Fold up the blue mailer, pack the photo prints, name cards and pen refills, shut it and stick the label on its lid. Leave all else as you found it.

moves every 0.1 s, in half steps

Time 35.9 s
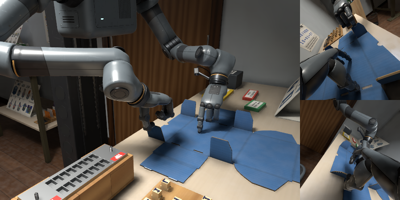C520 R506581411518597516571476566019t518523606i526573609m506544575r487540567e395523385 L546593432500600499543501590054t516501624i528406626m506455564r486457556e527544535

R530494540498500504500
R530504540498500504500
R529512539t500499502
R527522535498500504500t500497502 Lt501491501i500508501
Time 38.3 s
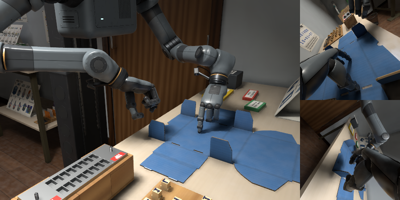C520 R498577416539588473572490569022t517520607i526573609m506544575r487540567e378522400 L546593432500600499543501590054t516501624i528405626m506455564r486457556e528544535

hold
hold
R508514493t500505500i499495500 L501500490
R513526490 L500480468
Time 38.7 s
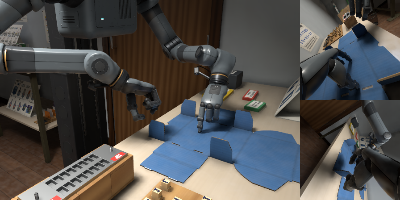C520 R499579415538588472572491569018t517523608i526570609m506544575r487540567e378523400 L546592430500600500543500590045t517494625i527411626m506455564r486457556e528544534

R515532489i499495500 L501478437503500498500
R512532489i499495500 L499490418t500510499i501492499m500501508r500502508
R510532490t500501500i499495500 L496496410503500498500
R508530491t500502500i499495500 L497498414m500500507
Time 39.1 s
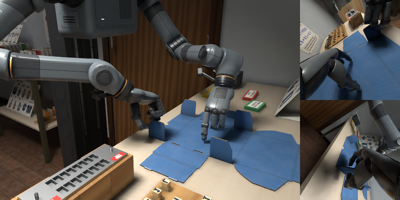C520 R502586413538588473572490569012t517526608i525564609m506544574r487540567e382526399 L546590413501600503543497590054t517501624i528405626m506456571r487459563e531541519

R506518494t500503500i499495500 L500498447501500497500t500503499m500500505r500501504
R501512497t500504500i499495500 L500500484r500501503
Rt500504500i499495500
Rt500503500i499495500
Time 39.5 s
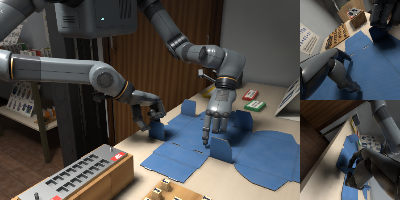C520 R502586413539588473572490569004t517530608i525557609m506543571r487540567e382526399 L545590409502600503543496590056t517503624i528404625m506456575r487460567e531539512

Rt500503500i499495500 L502502499
Rt500503500i499495500 L501506497
Rt500504500i500499500 L501528497
Rt500505500 L502548499
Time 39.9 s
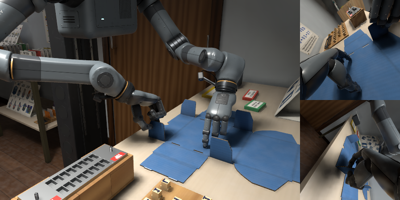C520 R503586413539588473572490569000t517534608i525554609m506543571r487540567e382526399 L545592408501600502543497590056t517503624i528405626m506456575r487460567e531540512

Rt500505500 L503536501
R501510497t500505500 L503534505i500499499
R505508493t500505500e501506502
R507502489502500503500t500500499i500499499e507506496
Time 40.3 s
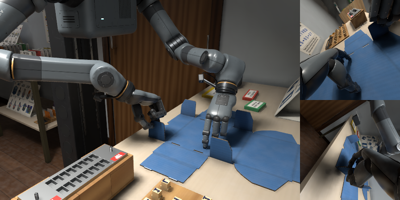C520 R503586413539588473571490569000t517538608i525555609m506543572r487540567e383526399 L545593408500600500544500590057t517504623i528404624m506456575r487460567e530540512

R513496483503500505500t501507495i499491495m500500501r500500499 L501530502
R521492481503500505500t503515490i499484489m500500498r500500497
R522492483t504520487i499480485m500500497 L502530503i500501501
R515496487501500502500m500500497r500500497 Lt500498501
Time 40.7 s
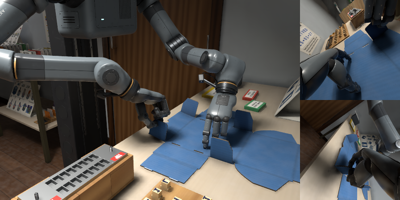C520 R506585411536590474572491569000t517540607i524553608m506544571r487540564e386527395 L546593408500600500543500590057t518504624i528403624m506456575r487460567e531540512

R507500489t505520488m500500497r500500497
Rm500500497r500500497
Rm500500497r500500497
R502502496500500500500 L502504496500500500500t499499500i500502501
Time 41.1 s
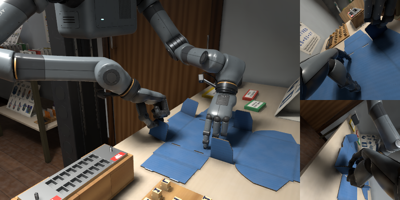C520 R506584411536590475572491569000t517540607i524553609m506544567r487540561e386527395 L545593408500600500543500590057t518503624i528403625m506456575r487460567e531540512

Rm500500497r500501497
Lt499499499
hold
Rm500501499r500501499 Li500500499
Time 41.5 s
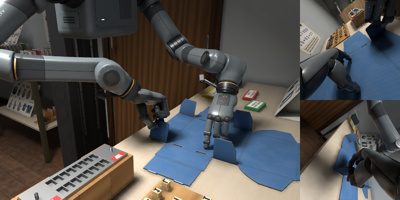C520 R506585410536590475572490569000t516540607i524553609m506544564r487541558e386527395 L546593407500600499543501590056t516503623i528404625m506456575r487460567e531540512

R501500502t505516490i499484488m500501499r500501499 L501504502
R505498497501500502500t504511493i499487491m500501498r500501498 L500512504504500500500t500499500
R509494492502500503500t503508496i499490494m500501498r500501498 L499526510508500498500
R515492487503502505500t503509495i499489493m500501499r500501499 L497534511509500495500
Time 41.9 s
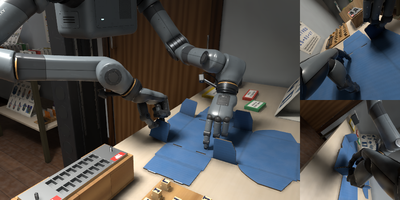C520 R507584410535590476572491569000t516539607i524553609m506545562r486543556e387526394 L546593408501600500542500591056t516502623i528402624m506456575r487460567e531540512

R526492481503502505500t503512493i499488491 L497534511
R533494477503500505500t504514491i499486489m500500501 L496534509508502498500t501501500i500504501
R535498473503500505500t504516490i499484488r500500501 Lt502502501i500505502
R535506473503500505500t505518489i499483487
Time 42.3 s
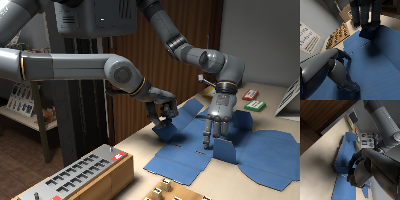C520 R512583406531592478572492569000t516539607i524553609m506545563r486543556e394527389 L546593408501600500542500591056t516502624i528403625m506456575r487460567e530540512

R532512472504500507500t506520487i499481485 Li499505502
R531518473504500507500 L499534510t502502500
R531526473504500507500 Lt502503499
R527530475503502505500 Li499506501
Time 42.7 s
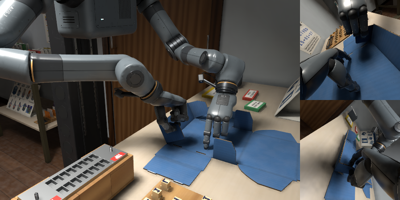C520 R518584403528594480572492569000t515539607i524552608m506545563r486543556e401527385 L546593408501600499542500591056t516502624i528403625m506456575r487460567e531540512

R522534478503502505500
R514530485503500505500 Lt502502500
Lt502502500i499507501
Li499507500
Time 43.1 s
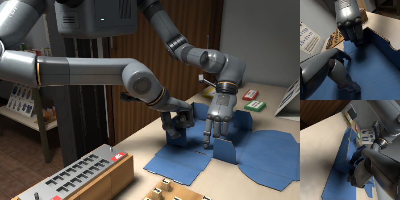C520 R521587400526595482573493568000t515539607i524552608m506545563r486543556e406528383 L546593408501600499543501590057t517504624i528403625m506456575r487460567e531540512

hold
hold
Rt504511495i499490494 Li499508501
Rt500501500i500499500
Rt500499500i500501500 Li499508502
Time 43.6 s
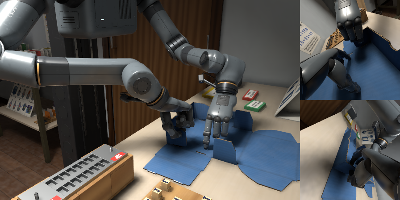C520 R521587400526595482573492568000t514539607i524552608m506545563r486543556e406528383 L546593407501600499543500590058t517504623i528403624m506456575r487460567e531540512

Rt500498500i500502500 Lt501500500i499509502
Rt500497500i500502500
Rt500497500i500503500
Rt502491501i501509500m500500502r500498504 Li499509502
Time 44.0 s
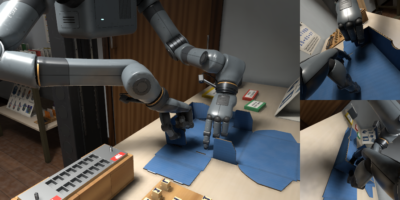C520 R521588400526595482573493568000t514536607i525555608m506546562r486543556e406528384 L546593407501600499543501591058t517504623i528403625m506456575r487460567e530540512

Rt502487501i501514501m500498508r500497506 Lt501499500
Rt502487500i501514501m500499512r500498507 Li499510501
Rm500499509r500499506 Li499510501
Rt501496500i500504500m500500508
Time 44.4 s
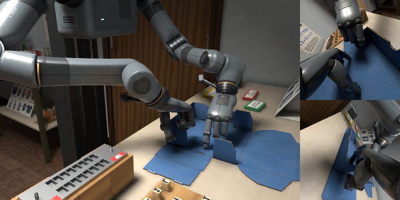C520 R521587400526595482573493568017t516523608i526569609m506544570r487540563e406528383 L546593408500600499542501591058t517504623i528403625m506456575r487460567e530540512

Ri500502500m500501509r500500502
Rm500502509r500500501 Lt501498501i499511502
Rm500501508
R487492498m500501505
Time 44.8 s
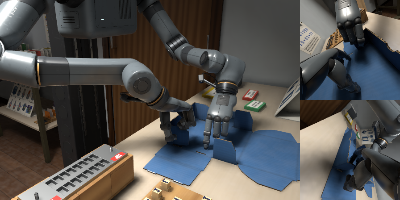C520 R521587400527595482573493568021t517521608i526572609m506545578r487540566e406528383 L546593407500600499542501591058t517504623i528403625m506456575r487460567e530540512

R469454499498500501500m500501504 Li499511501
R478432490502500503500m500501503 L505520529t501498500
R509436472506502510500m500499496e515468470 L522496561506502499500i499511501
R546458452512504516500m500498494e557486467 L519482572499504494500t500498500i499512501
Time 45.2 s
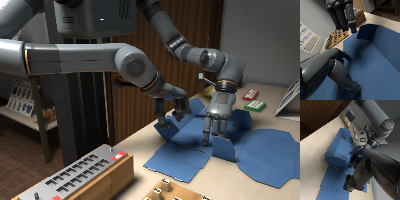C520 R518576397523596483574494567022t517521608i526572609m506545582r487540566e403522379 L547592413500600500543500590053t518502624i528409626m506456575r487460567e531541517

R574482444515504522500m500498494 L492480562490510483500t499501500i499505500
R587494438516504523500m500499496 L464488550485514474500i501494500
R588498433517504522500 L449496539486514471500i501491499
R581512449515504519500 L443500533484514472500i501492499
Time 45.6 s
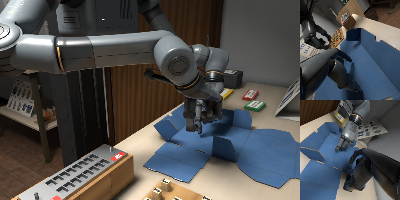C520 R535573385507600495576498565021t517521608i526572609m506544575r487540566e426521374 L543589424516598489550501587054t517503624i528409626m506456575r487460567e527545534

R574536480510504513500 L445500532484516472500
R552540502505502509500 L444504516486514476500
R524522505 L440512484488508484500
L449526467492504491500
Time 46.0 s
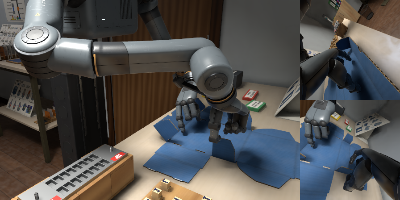C520 R546579383499600501577500564021t517521608i526572609m506544575r487540566e442523376 L533589427530593478557501582056t517503624i528405625m506456575r487460567e519547543

L471540478
R499502498 L492538491
L500540504504500500500
L503538505i501494500
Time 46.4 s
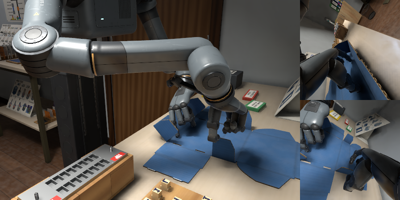C520 R545579384500600500577500564021t517521608i526572609m506544575r487540566e442523376 L528592422532590471558505581054t517503624i528409625m506456575r487460567e516549541

Li501494500
Li501493500
Li501492499
R501504495 Li501491499
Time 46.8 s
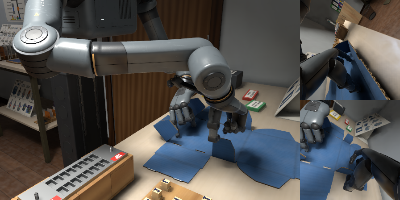C520 R546579383500600500577500564021t517521608i526572609m506544575r487540566e442523376 L528592422531591471558506581054t516503624i528409626m506456575r487460567e516549542

R502504492 Li501490498
R501504490 Li501490498
R500504493 Li501489497
Li501488497
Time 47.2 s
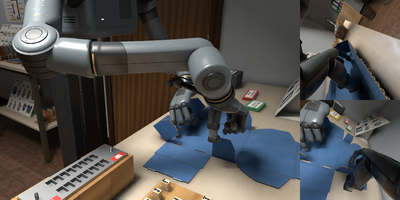C520 R545579383500600500577500564021t517521608i526572609m506544575r487540566e441523376 L528592423531591471558506581054t516503624i528408626m506456575r487460567e516549542

Lt501500499i501488497
Rt501502500i500497500 Li501487497
R505514497t500505500i499495500
R508524498501498502500i499495500 Li501487498
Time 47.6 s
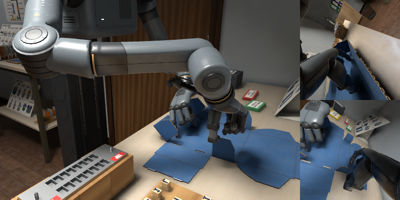C520 R545579383500600500577500564019t517522608i526571609m506544575r487540566e442523376 L528592423531591472558505581055t516503623i528407624m506456575r487460567e516549542

R509530499501496502500i500495500
R509530499500496500500i499495500 Lt501501501i501487498
R507532500502496499500t500501500i499495500 Li501487498
R507528500500496500500t500502500i499495500 Lt503500501i501494499
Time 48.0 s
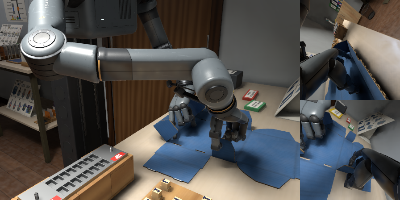C520 R547585384500600500575500566011t517526608i525563609m506543573r487540566e444525378 L527592422532591473558504581062t515505623i529396623m506456575r487460567e516549541

R505524501t500503500i499494500 Li500499500
Rt500504500i499494500 Lt505498501i500504501
R501520497t500504500i499494500 Lt505497501i499506501
Rt500504500i499494500 L506530506i499508501
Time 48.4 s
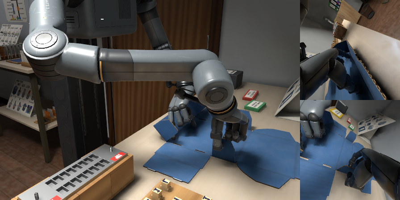C520 R548586384501600499574500567003t517530608i525556610m506542570r487540566e445525378 L527592422533591473558503581064t514505623i529393623m506456575r487460567e516549541

Rt500503500i499494500 Lt506496501i499511502
R501518497502500503500t500504499i500496499 Li499513503
R501518497t500505500i500500499 Lt507495501i498515503
Rt500505500i500501499 Li498518503
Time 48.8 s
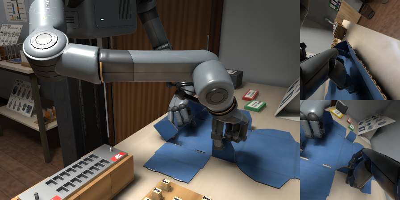C520 R548586384501600500574499567000t517534608i524552609m506542570r487540566e445525378 L527593422532591473558504581064t514506623i529393622m506456575r487460567e516549541

R496516498498500497500t501500500i500499500 Lt508494501i498520503
R494512501492500491500t501505497i499493497m500501504r500500499 Li498522504
R488508507488500484500t502512493i499487492m500501501r500500497 Lt509492502i498523504
R481504511485500478500t503518489i499483486m500501498 L507530508t509492502i498525504
